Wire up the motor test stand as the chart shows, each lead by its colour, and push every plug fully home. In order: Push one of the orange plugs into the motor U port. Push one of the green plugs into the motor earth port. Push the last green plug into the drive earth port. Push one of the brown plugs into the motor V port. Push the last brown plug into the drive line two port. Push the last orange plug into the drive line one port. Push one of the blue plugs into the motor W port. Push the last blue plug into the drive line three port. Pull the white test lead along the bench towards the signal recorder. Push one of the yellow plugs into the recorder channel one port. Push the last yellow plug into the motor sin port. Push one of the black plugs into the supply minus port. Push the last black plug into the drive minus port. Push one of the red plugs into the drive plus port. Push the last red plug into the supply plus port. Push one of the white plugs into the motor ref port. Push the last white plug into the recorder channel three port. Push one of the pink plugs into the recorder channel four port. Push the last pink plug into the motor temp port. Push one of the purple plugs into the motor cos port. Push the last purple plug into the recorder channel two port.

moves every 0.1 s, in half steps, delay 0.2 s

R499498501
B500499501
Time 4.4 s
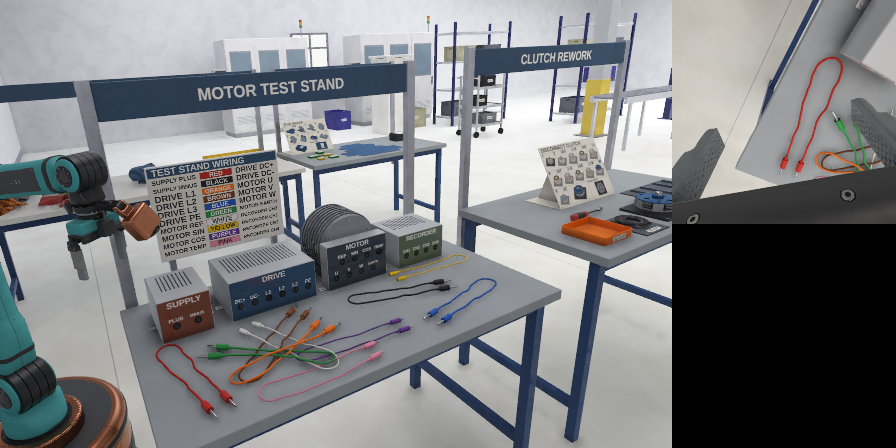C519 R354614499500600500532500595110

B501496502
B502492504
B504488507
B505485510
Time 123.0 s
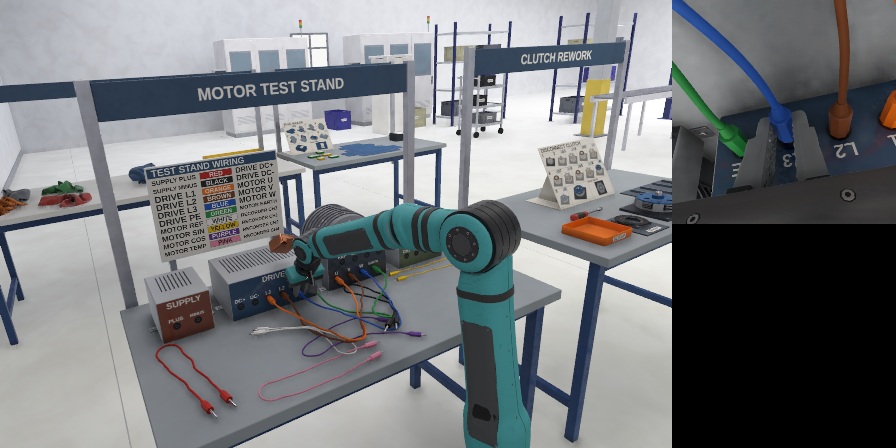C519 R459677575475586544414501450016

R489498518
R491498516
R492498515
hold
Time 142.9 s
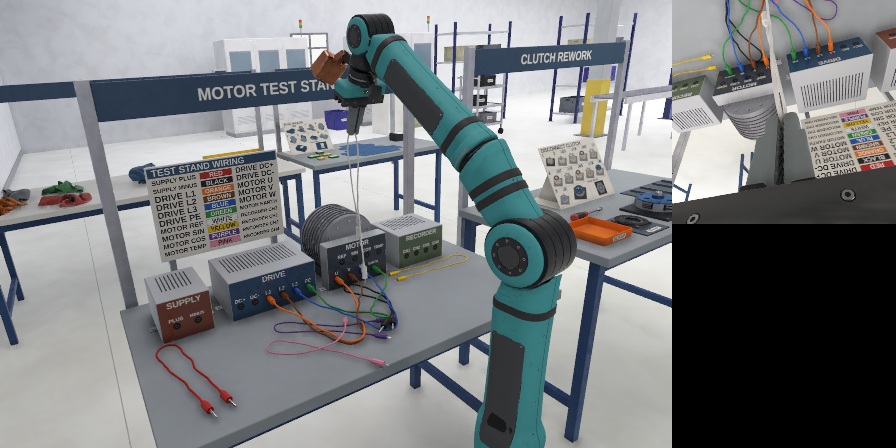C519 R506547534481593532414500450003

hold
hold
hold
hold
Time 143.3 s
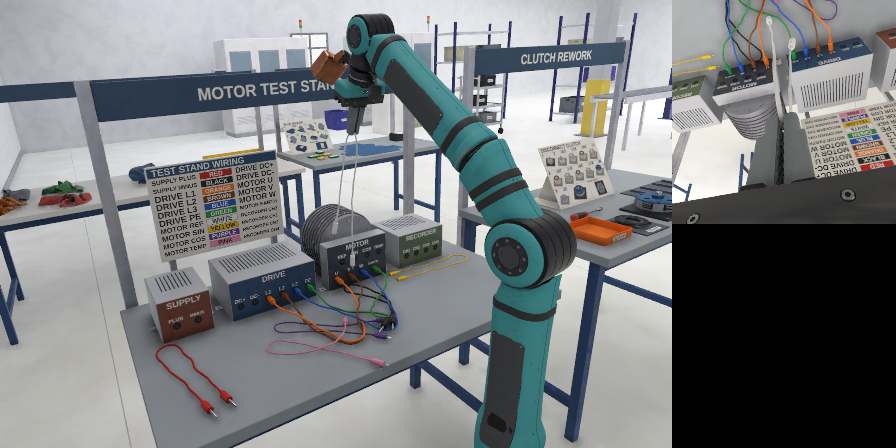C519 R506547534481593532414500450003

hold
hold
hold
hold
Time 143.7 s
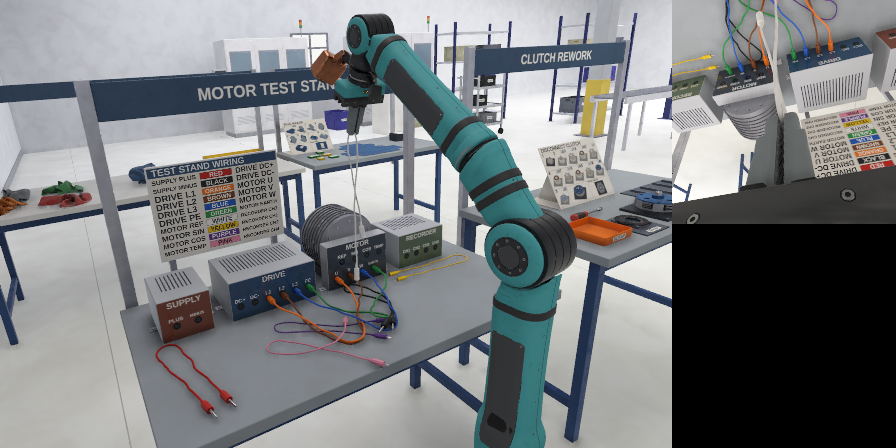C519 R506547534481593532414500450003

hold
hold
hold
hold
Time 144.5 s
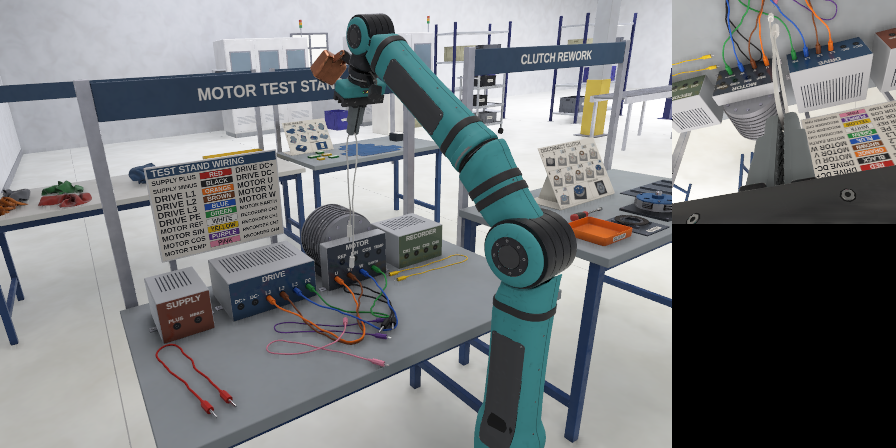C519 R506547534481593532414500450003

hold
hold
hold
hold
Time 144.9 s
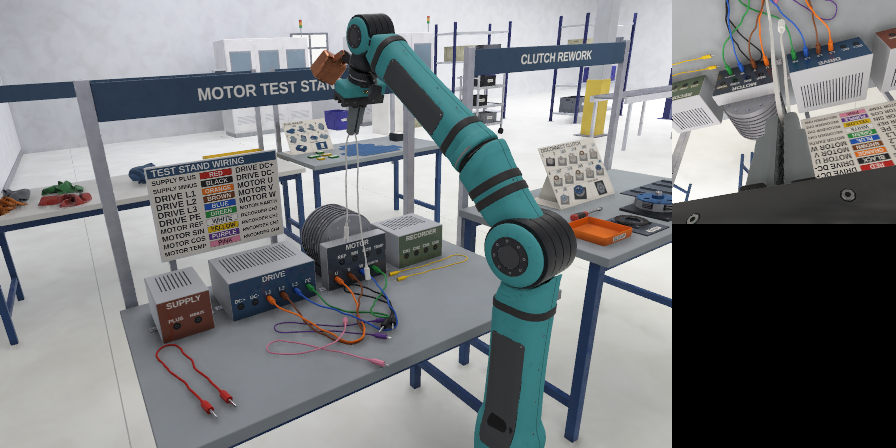C519 R506547534481593532414500450003

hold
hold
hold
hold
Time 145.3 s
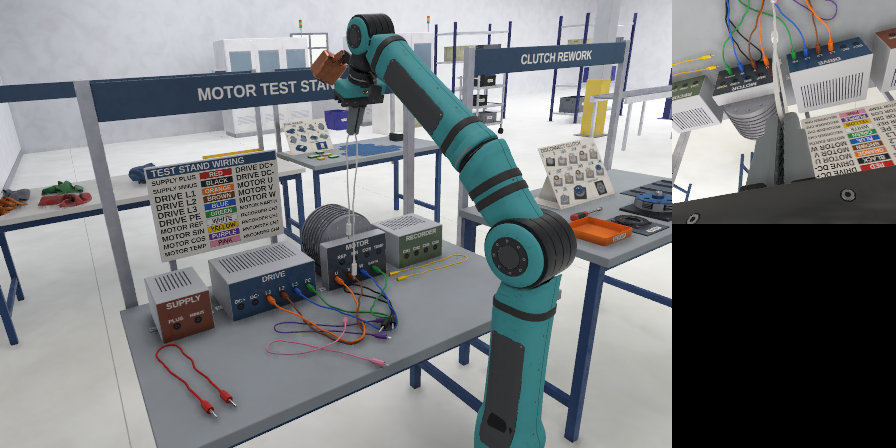C519 R506547534481593532414500450003

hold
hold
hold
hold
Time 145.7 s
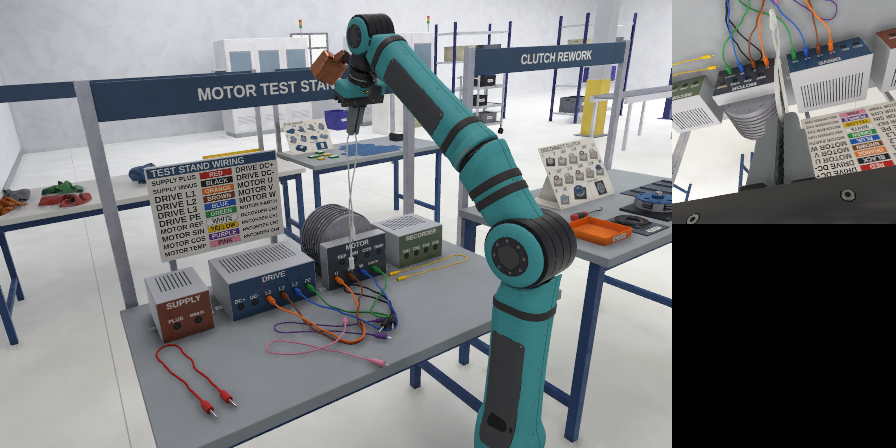C519 R506547534481593532414500450003

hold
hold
R518502502500494500500
R536506508500488500500
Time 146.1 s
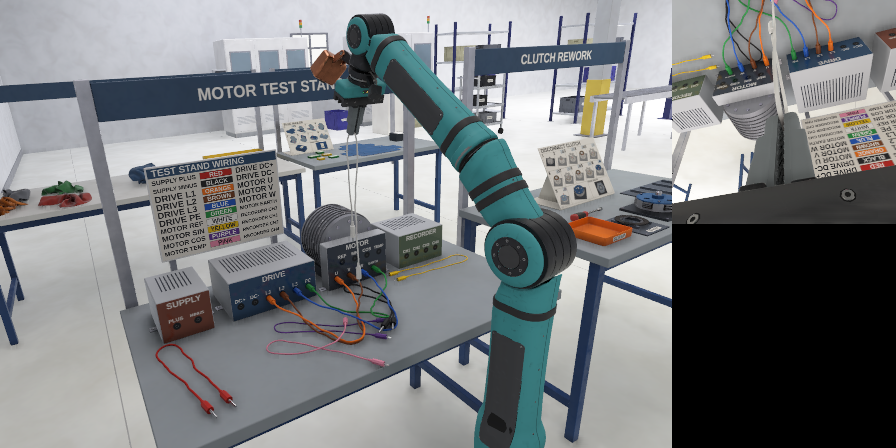C519 R506547534481593532414500450003

R567516515499476499500
R591522521499468499500
R610528525497460497500
R617532527497458497500
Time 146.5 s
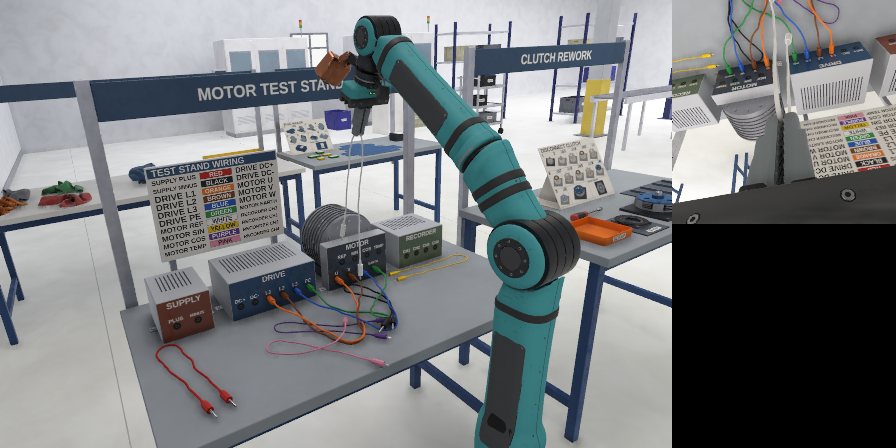C519 R510548535479593531417500445003

R620534527499456496500
R617540530499456496500
R610554531498456494500
R600568531498456494500
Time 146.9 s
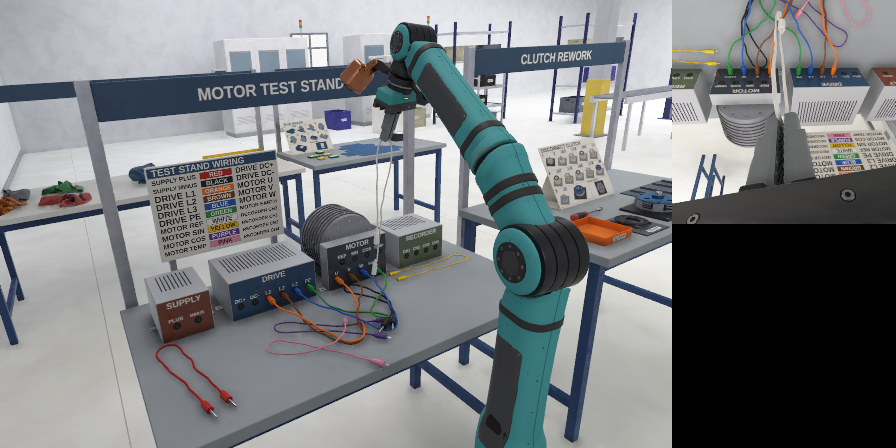C519 R526552539474593525430500429003

R590582532498456494500
R583590533498454494500
R579596532498454494500
R579598532498454494500
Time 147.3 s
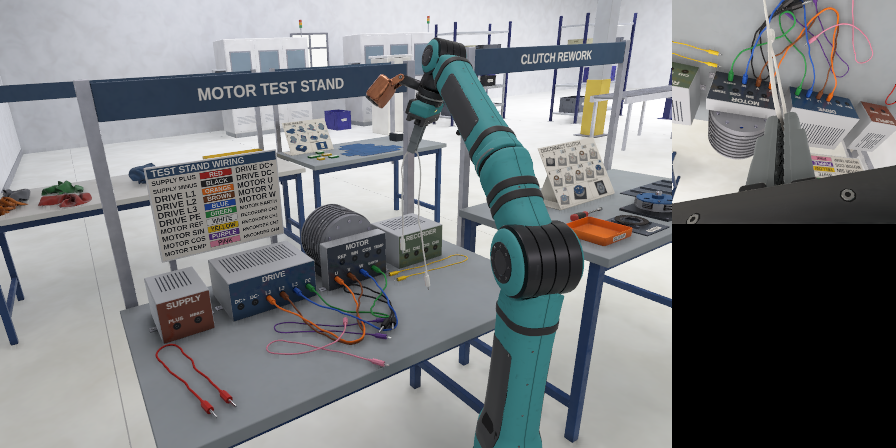C519 R545563545471594516453500412003

R579598532498454494500
R579598534498454494500
R579596534499456493500
R580594536500456494500
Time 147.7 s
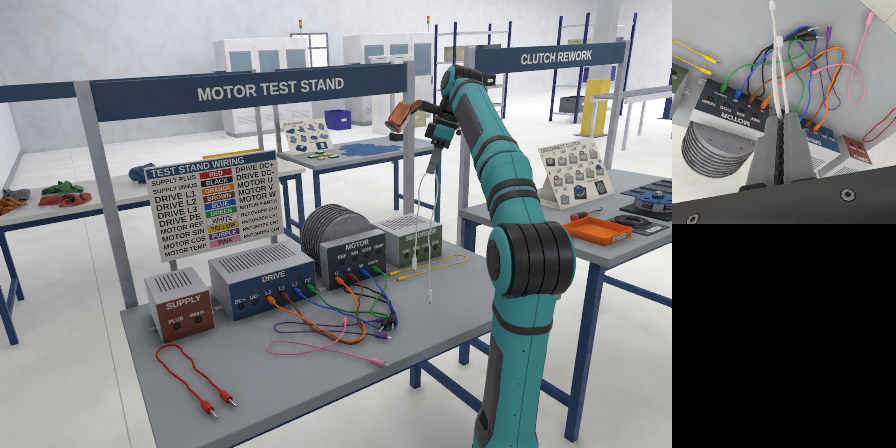C519 R558580551470595507478500403003

R581586537500460494500
R583580539500462494500
R585574542499466493500
R584572543500466492500
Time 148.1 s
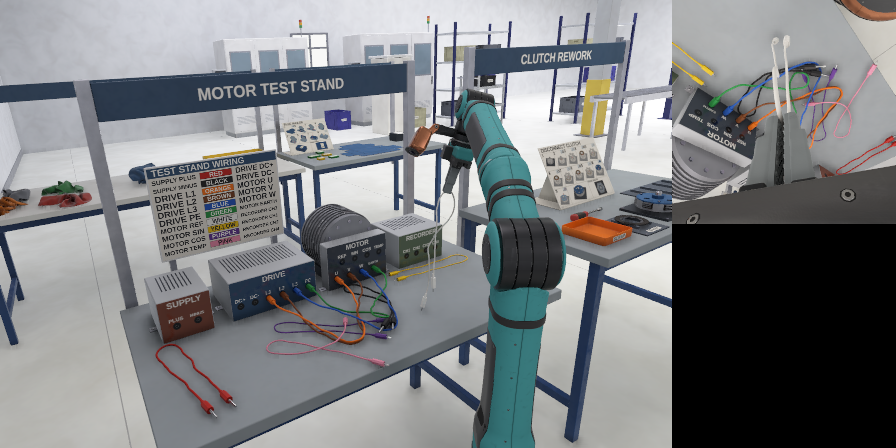C519 R571595557472596500503501400003

R585568545502468493500
R585568545502468493500
R585568545502468493500
R584570543502470493500
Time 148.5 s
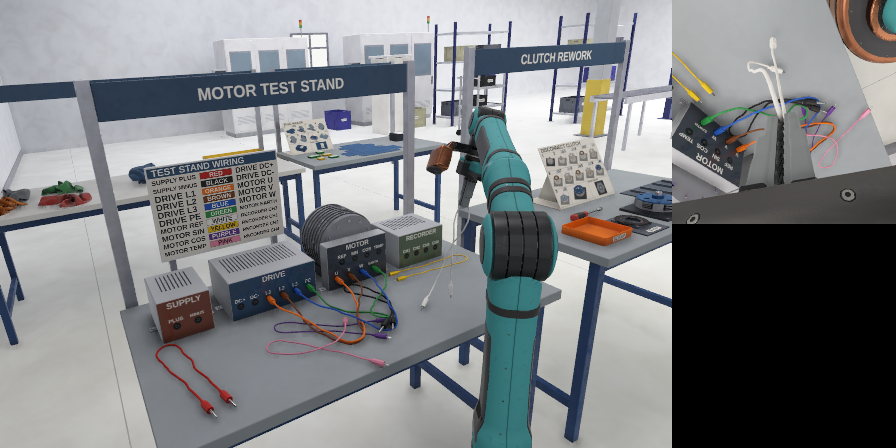C519 R585608565476597495522500403003

R581572543500474494500
R577578541502480496500
R573582540500486497500
R570586539
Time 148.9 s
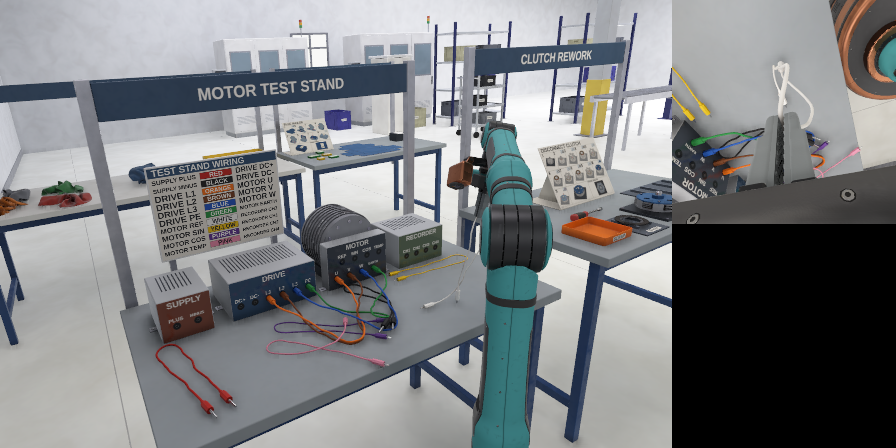C519 R597618571479598492537500407003

R567586537501494499500
R567588537
R567588537501496499500
R567588537
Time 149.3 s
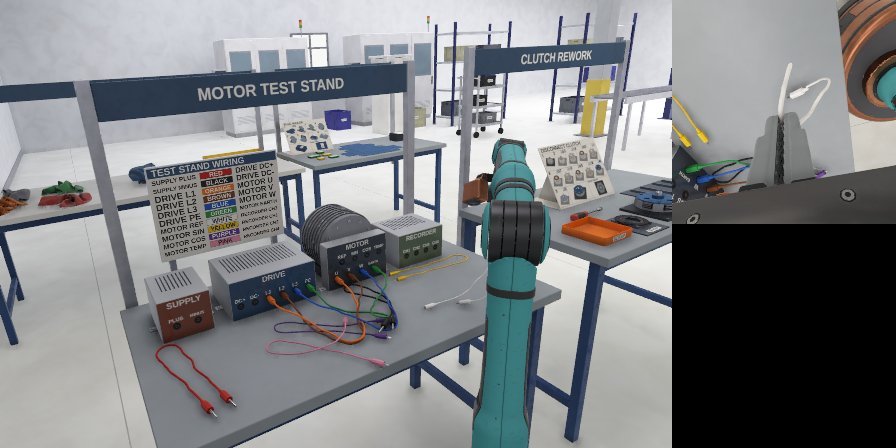C519 R611634579481598490545500411003

R564590536500496500500
R562588533
R555586529
R545582524
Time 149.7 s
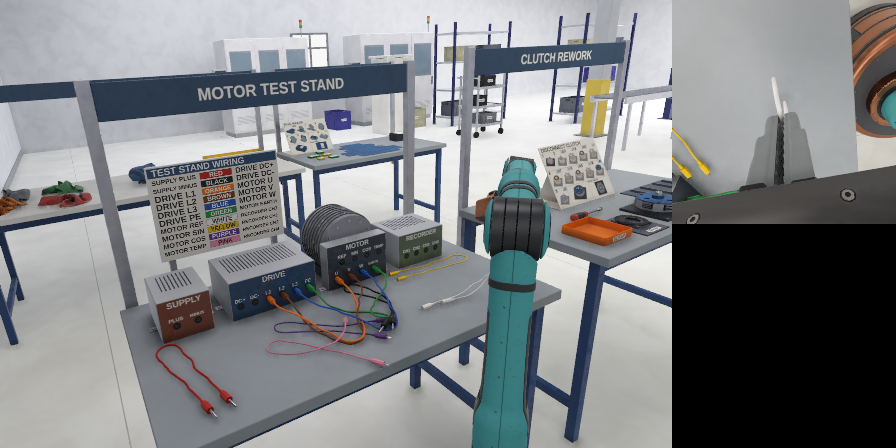C519 R620647585481598490546500411003

R539580519
R534580518
R532578517
R529576514
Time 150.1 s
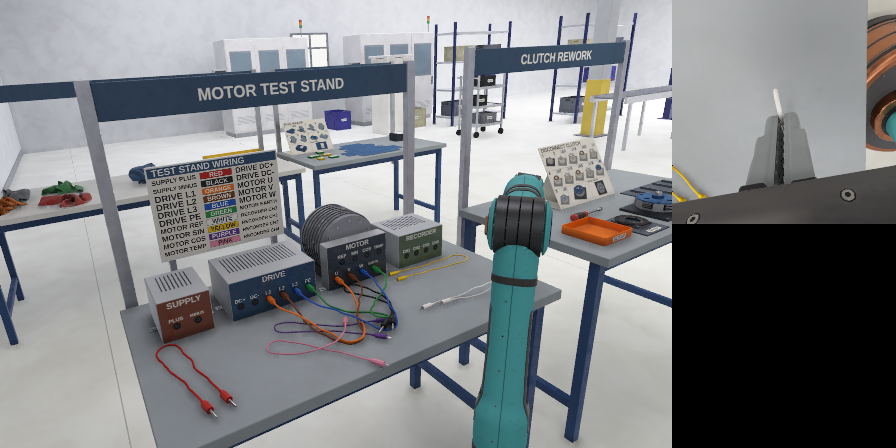C519 R630663590481598490547500412003

R525570513
R519558510
R514546506
R508538503
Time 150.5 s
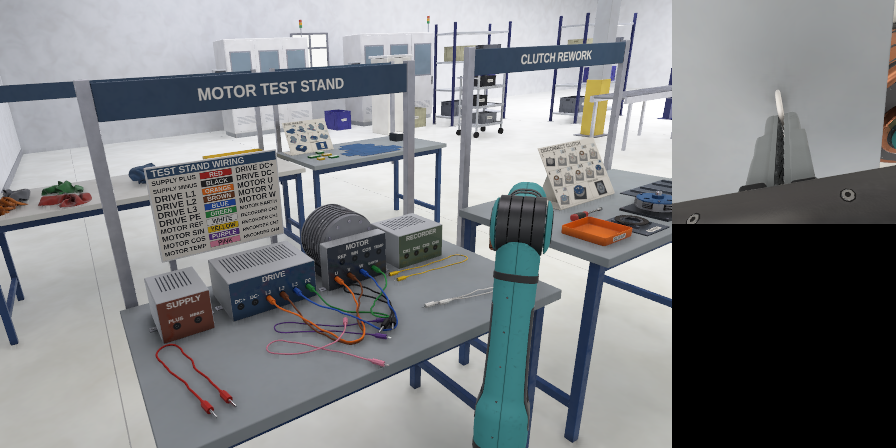C519 R635676593481598490547500412003

R506528500
R504518499
R501510499
hold
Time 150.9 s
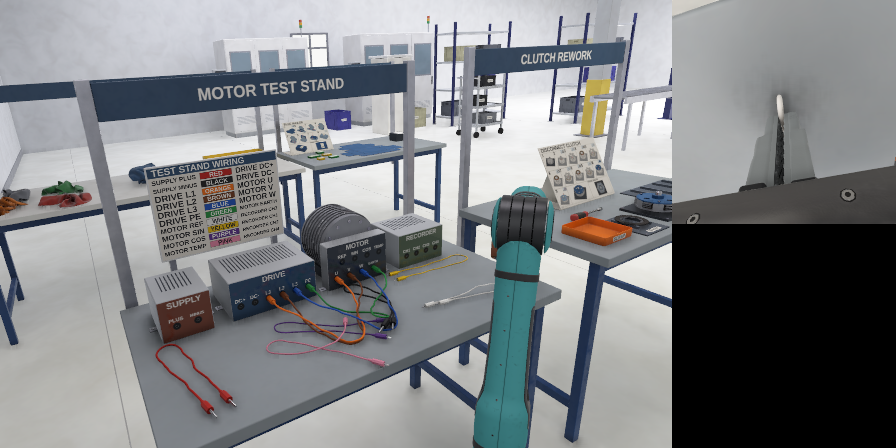C519 R637683595481598490547500412003

hold
hold
hold
R501496499500500500540
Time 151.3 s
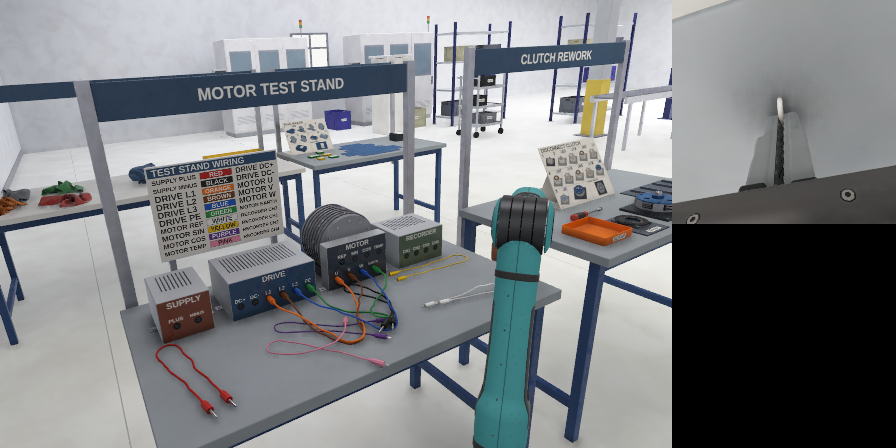C519 R637685595482598490547500412003

R503494500500500500540
R503494500500500500534
hold
R500496500
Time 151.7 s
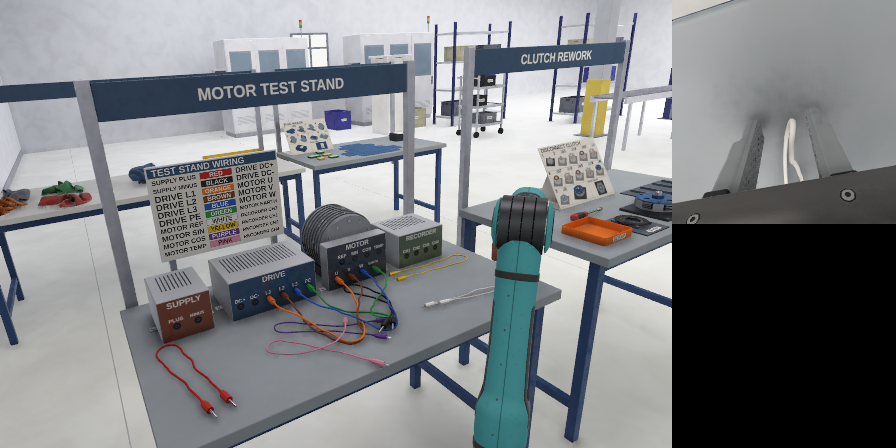C519 R638685595481598490547500412048

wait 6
R497496497
hold
hold
hold
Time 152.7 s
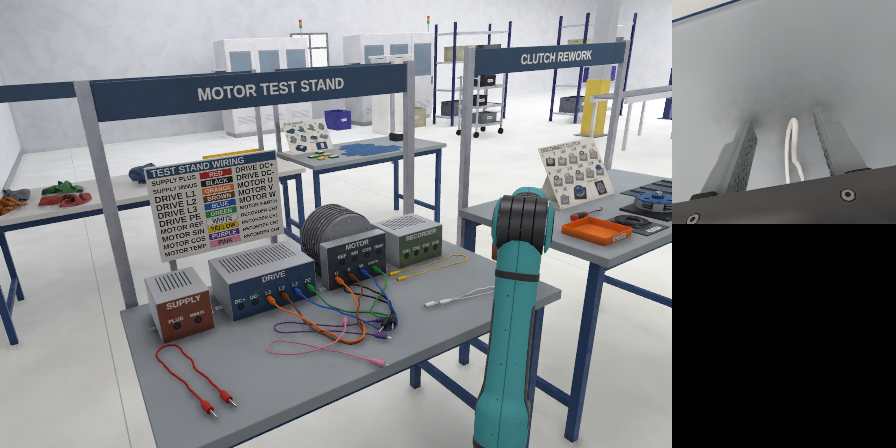C519 R638684595481598490547500412050

hold
R489484491
R480470486501500499500
R469438480
R467410478503500497500
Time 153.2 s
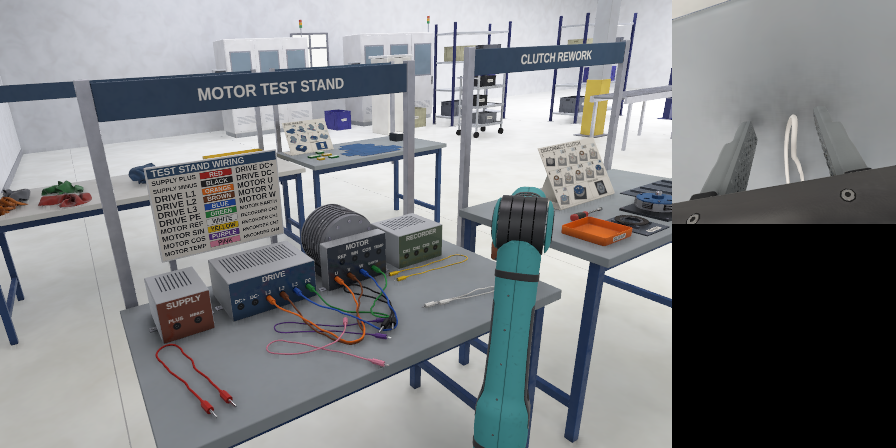C519 R637684595481598490547500412050

R473384481502500496500
R481372488502500496493
R480374496
R471388504500504500500
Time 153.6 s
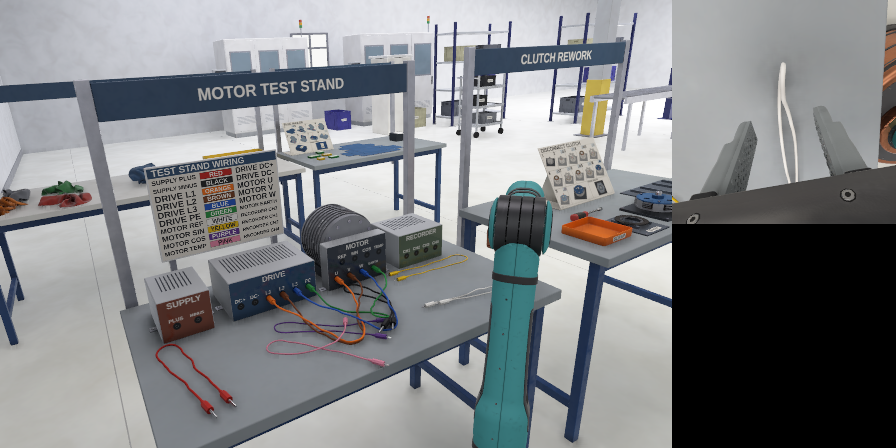C519 R632669592483598491547500412050

R441422515498510504500
R409460527497516508500
R379494538495522512500
R363514544494524514500
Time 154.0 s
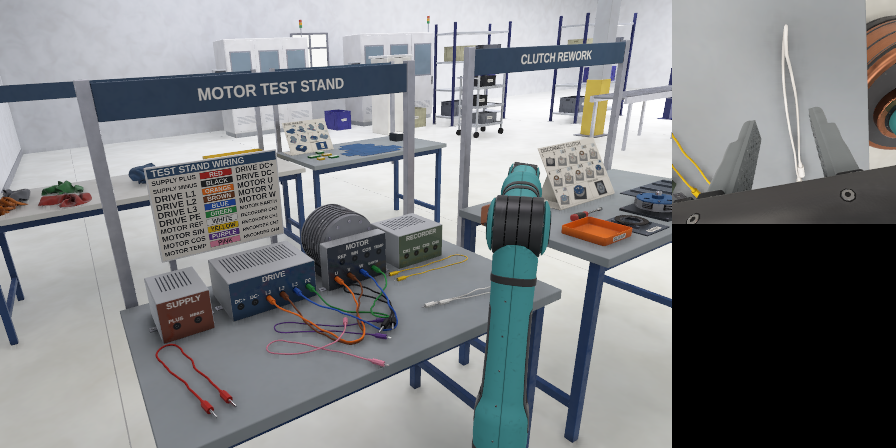C519 R626653593483598491544500410043

R354522547495526515500
R350526548496526517500
R350526548498526518500
R350526551498526518500
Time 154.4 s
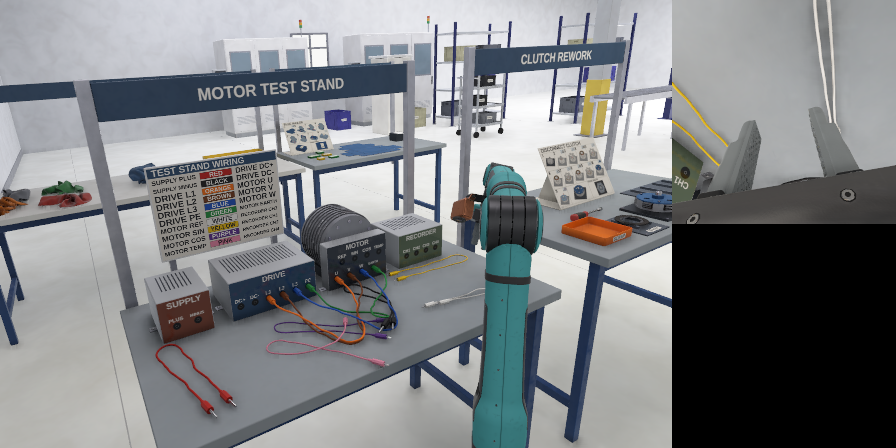C519 R604655601475596491532499405043

R350528551498528518500
R350528551498528518500
R350528548500528518500
R351528547500526518500
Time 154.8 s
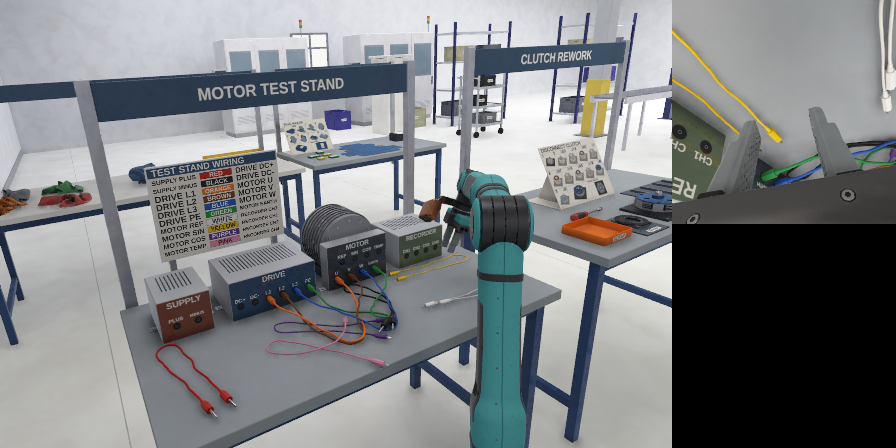C519 R580659610465593494517500401043

R356534545500526518500
R366540545500524518500
R390540536501522516500
R421534525502516511500
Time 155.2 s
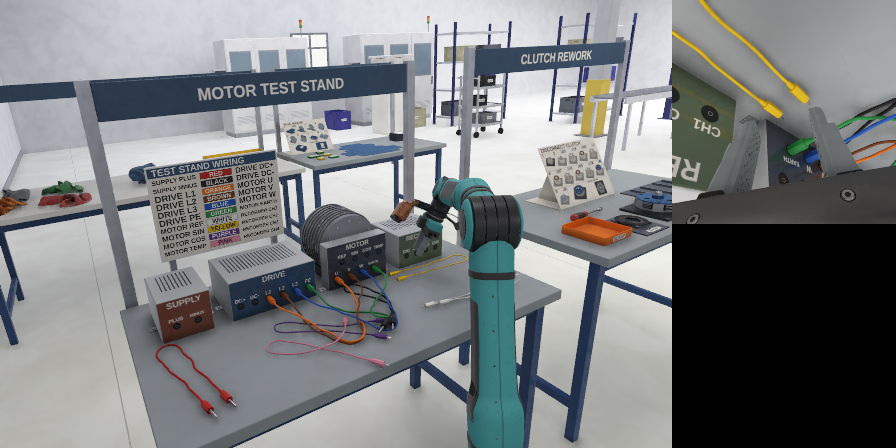C519 R559664617457590498504500400043

R454522514
hold
hold
hold
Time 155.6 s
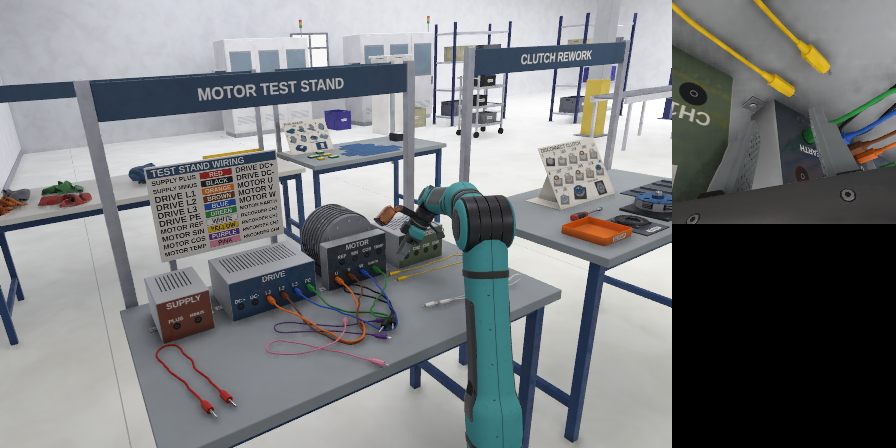C519 R544670622451587503494500400043

hold
R499504499501502510500
R496512498500502521500
R496526498501502537500
R494536500503500548500
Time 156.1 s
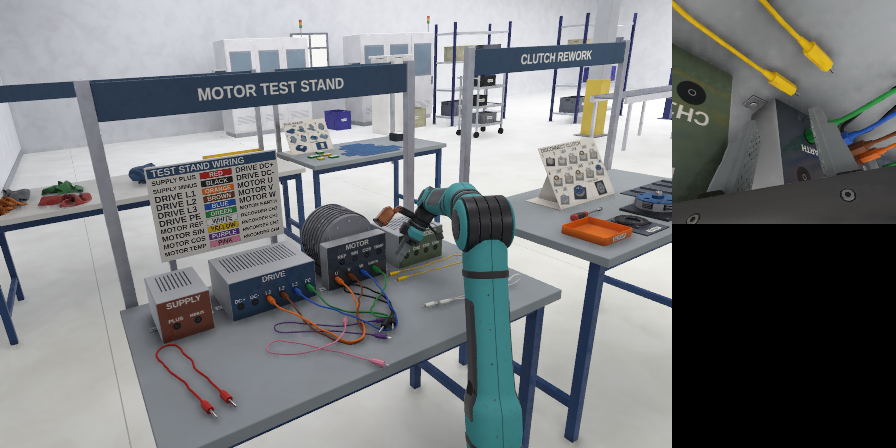C519 R543671622450586504494501400043

R494544500503500551500
R490546501504500547500
R484546501502502533500
R479542500
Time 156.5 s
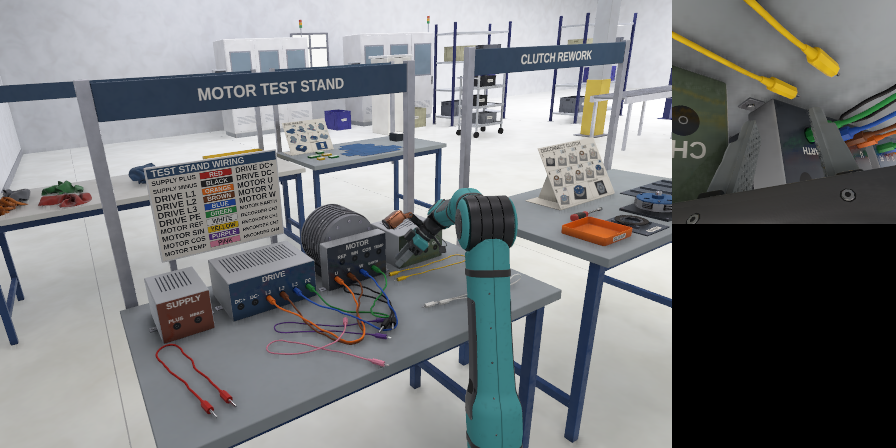C519 R543676623431572504493500400043

R480530499501500507500
R485520498
R492510497501500501500
R496504498500500500460
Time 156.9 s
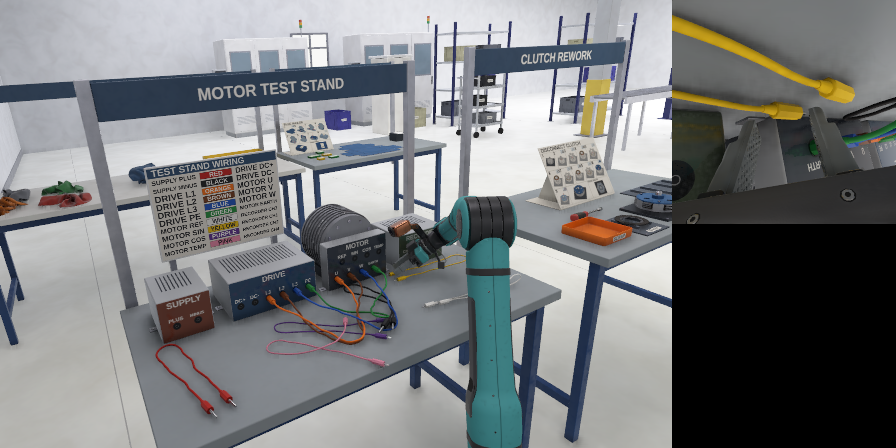C519 R540683623422562506492500400043

R499500499500500500460
R499498499500500500460
R500498497500500500480
hold
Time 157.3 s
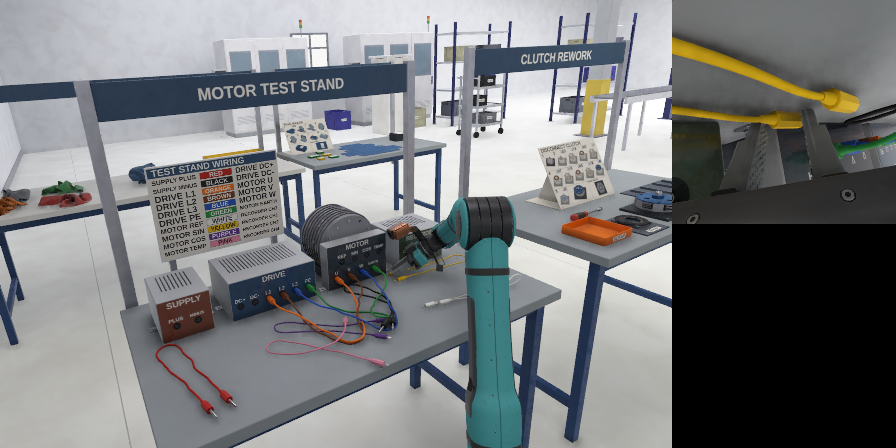C519 R539685623421561506493500400030

hold
R510490496
R521482497
R540466494501502499500
R554454495500506500500
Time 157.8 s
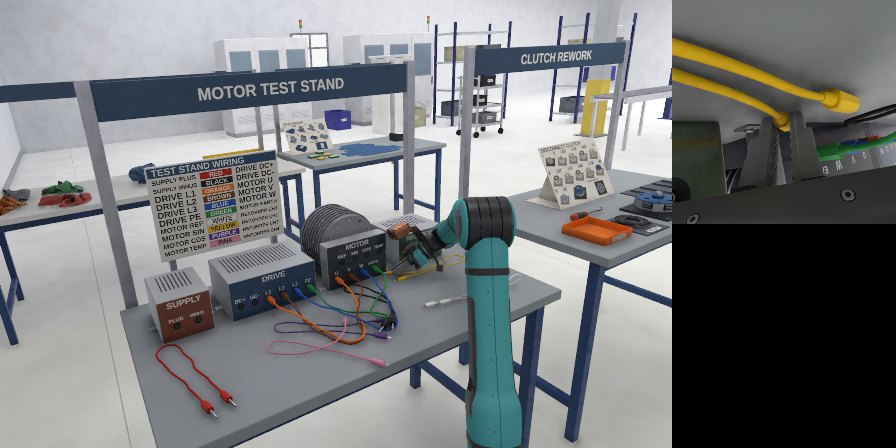C519 R539685623421561506493500400012

R558444493500518500500
R553440496500532500500
R538438498501548499500
R530440497503562500500
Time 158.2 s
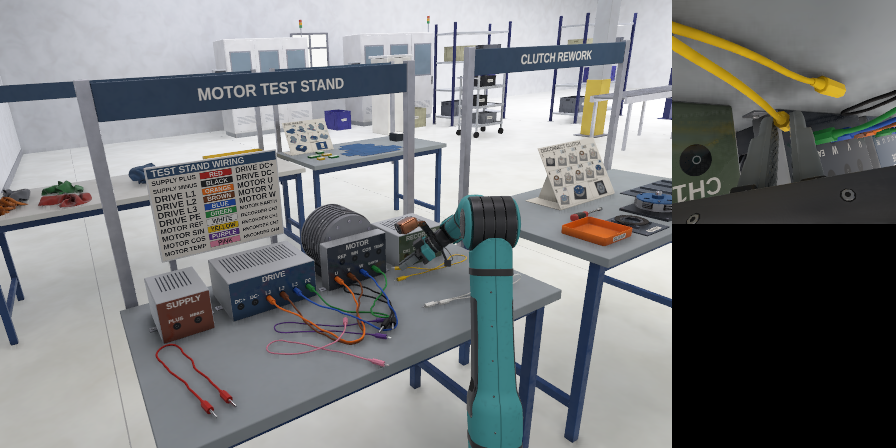C519 R547679623421561508489500401012

R526442499503570500500
R527446497503574500500
R534464499501576499500
R537484499501574499500
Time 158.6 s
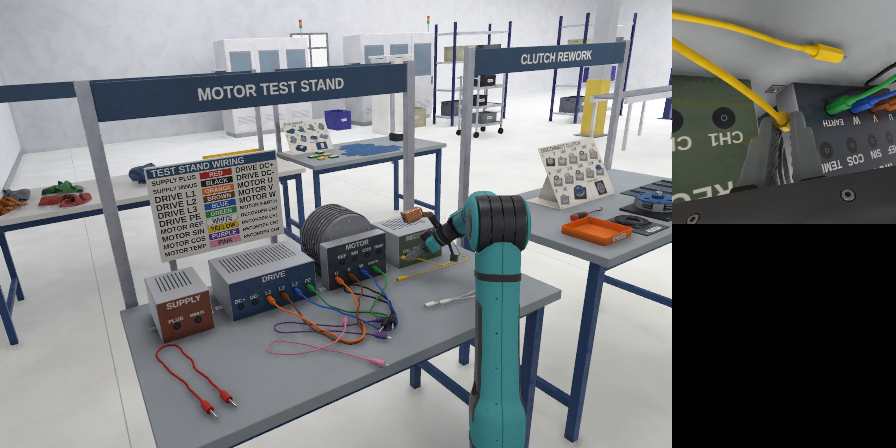C519 R552671623426561528465500406012

R537510502501570499500
R531528507503562500500
R514544519503546500500
R500548530501530499500
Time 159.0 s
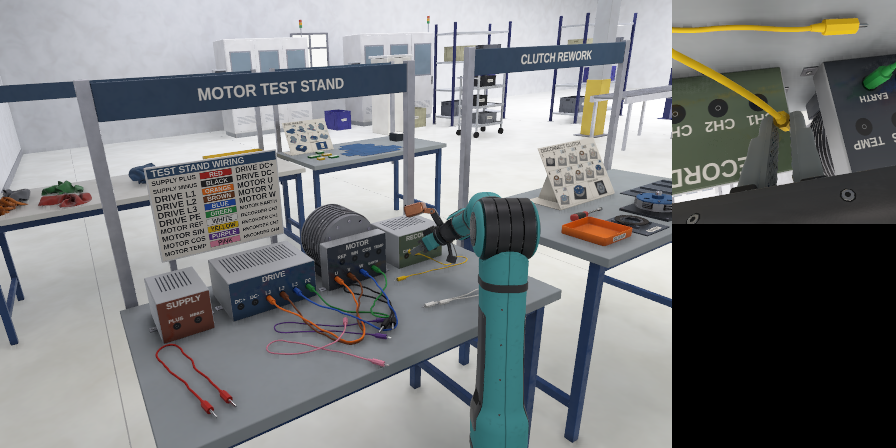C519 R558666623446561558427500432012

R490542531
R487526525
R489512512
hold
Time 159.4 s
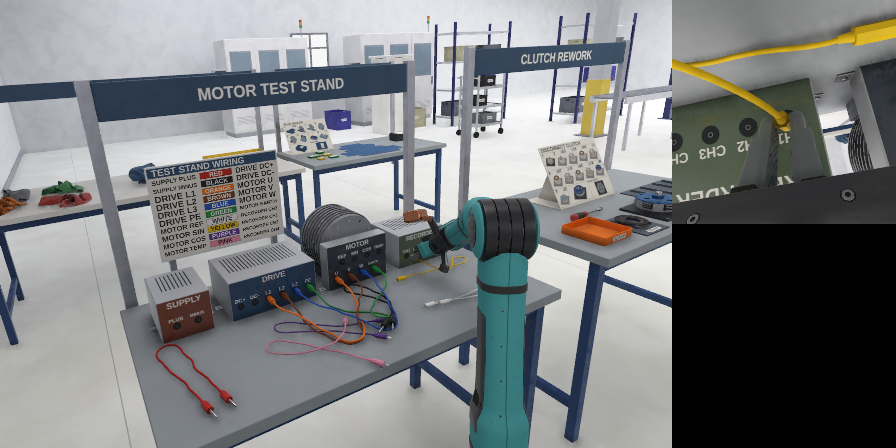C519 R560674627459561568414500449012

hold
hold
hold
R500496500501500501505
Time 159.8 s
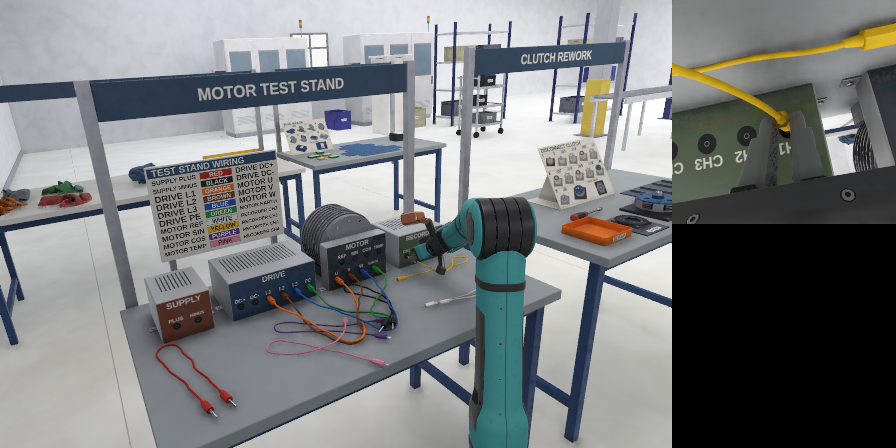C519 R558676629460561569414501449012

R497496505
R495496510
R494496511
R492496509
R492494509
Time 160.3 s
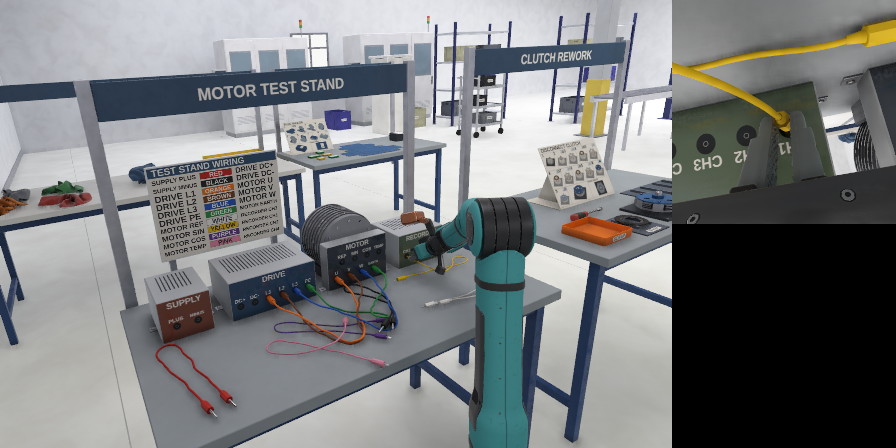C519 R558676630460560569414500449012

R491496511
R491496514
R491496514
R491496514
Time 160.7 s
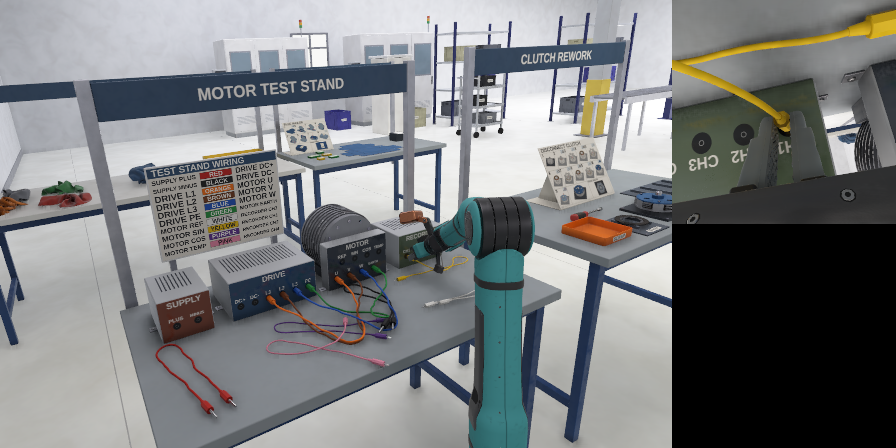C519 R557676632460561568414500449012

R488496516
R488498519
R488498516
R491496514
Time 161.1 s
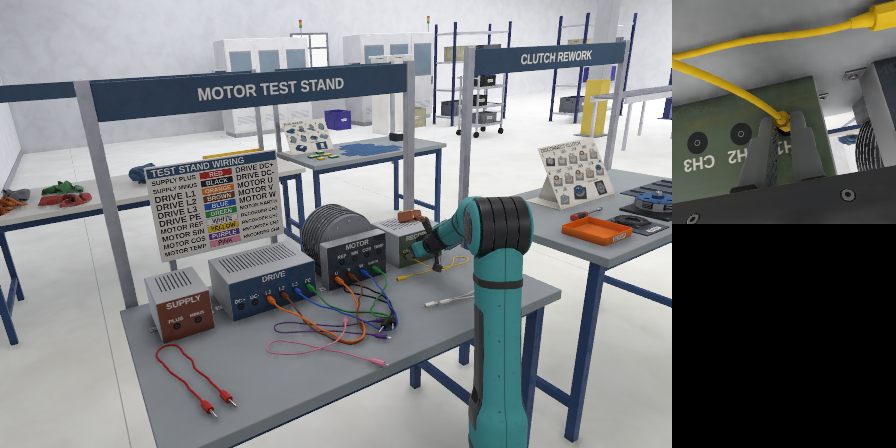C519 R556676634460561568414500449012

hold
hold
R497496505503500500490
R500496500
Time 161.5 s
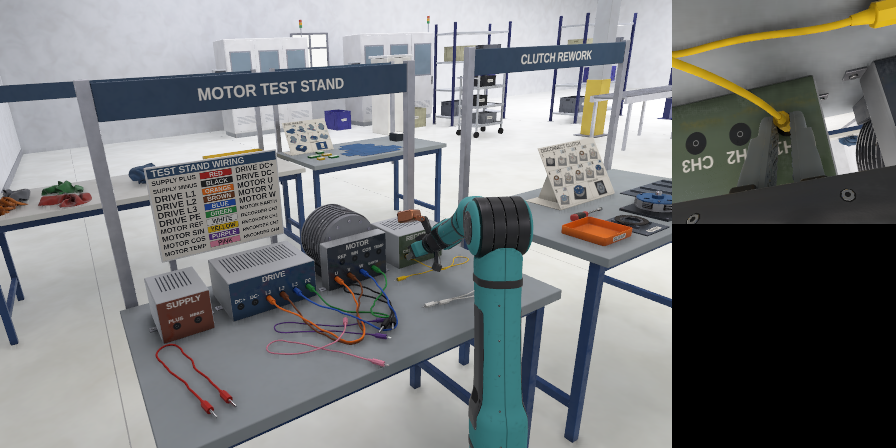C519 R556676634460562568414500449012

R500496497501500501500
R500496497501500501511
hold
hold
hold
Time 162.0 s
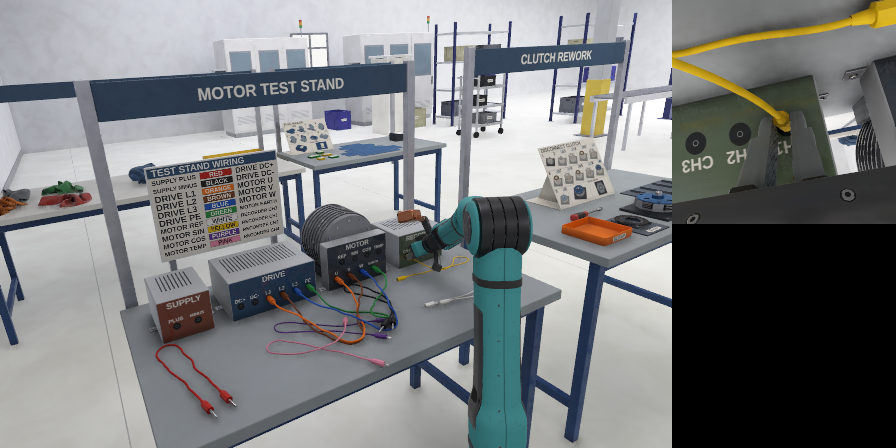C519 R556675634460562568414500449022

hold
hold
hold
R502486490
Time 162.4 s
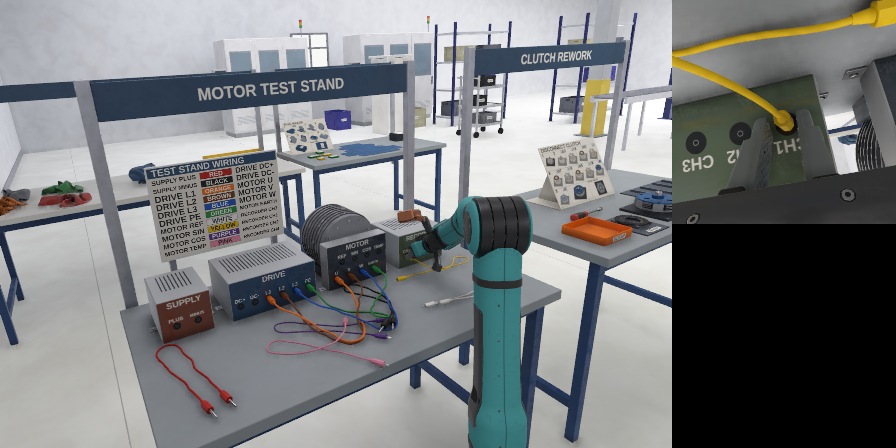C519 R556675634459561568414500449023

R508474482500500497505
R513456470500496497500
R515446460497488497500
R507450459493472495500
R499462463491456492500
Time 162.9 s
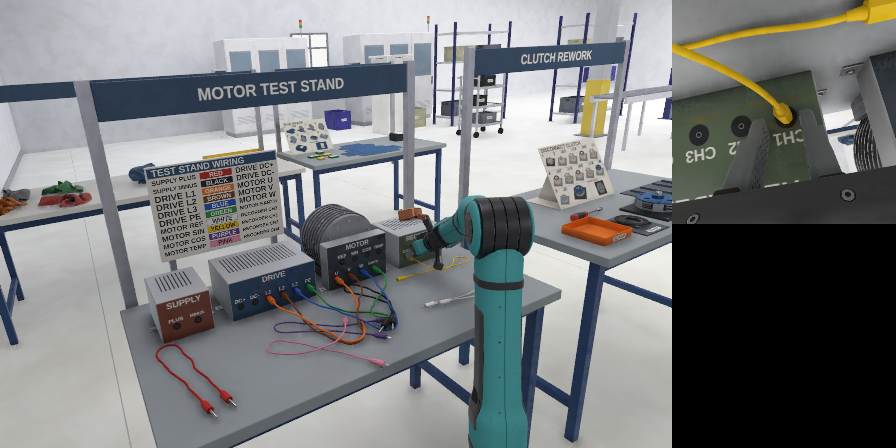C519 R557673632460562568414500449028

R489476470488444489500
R483484472487436488500
R480488472488432487500
R479492470488432487500
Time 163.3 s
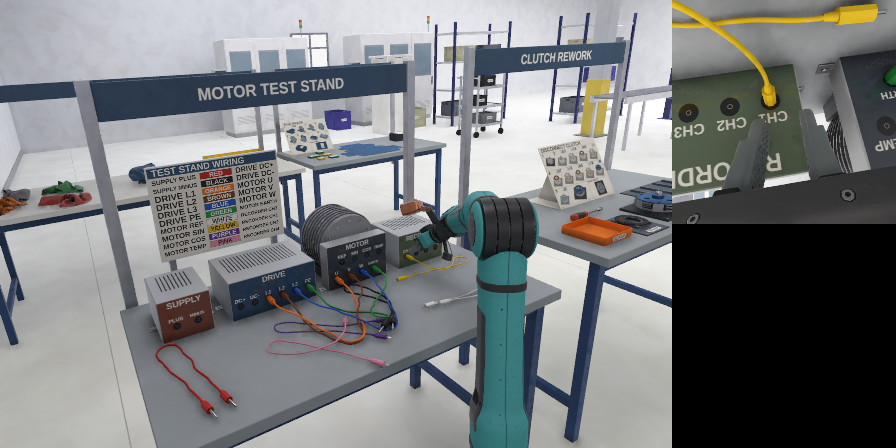C519 R557666626450566556426501432028

R479496470490430485500
R480500472491430484500
R480506472493430483500
R482510473495432483500
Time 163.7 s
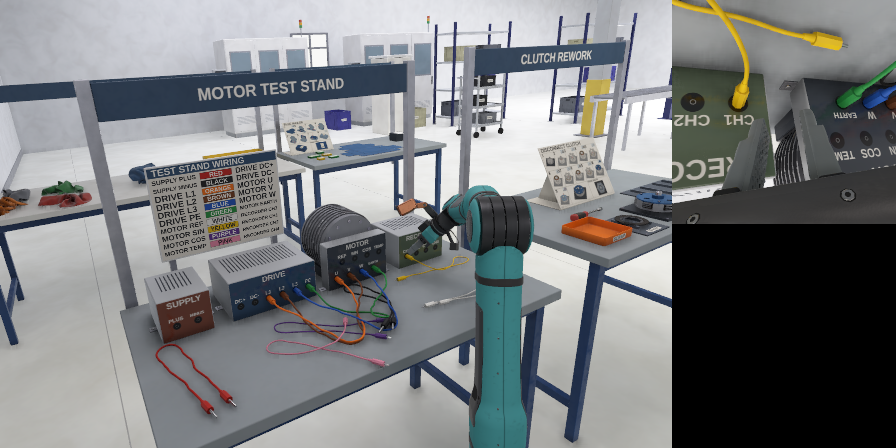C519 R554665622439573530456501410028

R483516475497432481500
R484518476497432481500
R484520476500432482500
R484518476501434483500
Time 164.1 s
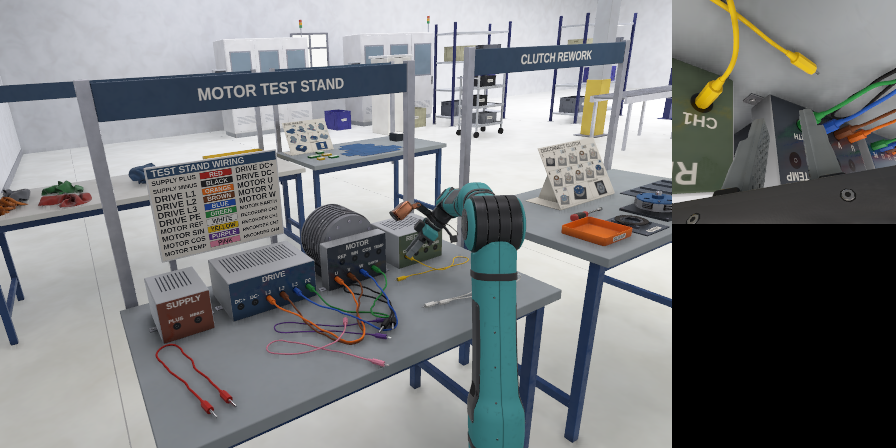C519 R552666618440579508489501401028

R490514480501446486500
R491510484501460489500
R495504491500476494500
R498500494
